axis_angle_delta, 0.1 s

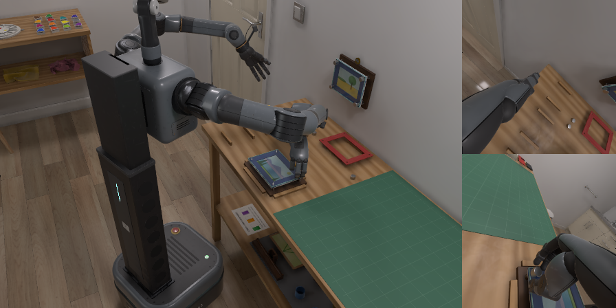R 360 -436 858, 1 1 -100, -80 -61 -1, 27, tips 17 25 123, 25 68 125, 6 68 124, -13 40 67. L 627 -20 1028, -9 -86 -50, -65 -33 68, 27, tips 58 -103 74, 33 -140 101, 6 -153 101, -22 -144 97. Base. Camera -679 -1081 1867, 57 55 -61, 70 -71 0

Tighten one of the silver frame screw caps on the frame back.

right position: 0.0 -0.1 0.0; rotation: -0.02 -0.01 1.00 26.5; thumb: 0.0 0.0 0.0; index: 0.0 0.0 0.0; middle: 0.0 0.0 0.0; ring: 0.0 0.0 0.0
left position: 0.0 0.0 0.0; gripper: 2.6; thumb: 0.0 0.0 0.0; index: 0.1 -0.3 -0.4; middle: 0.0 0.1 0.1; ring: 0.0 0.0 0.0
base: 0.0 0.0 0.0
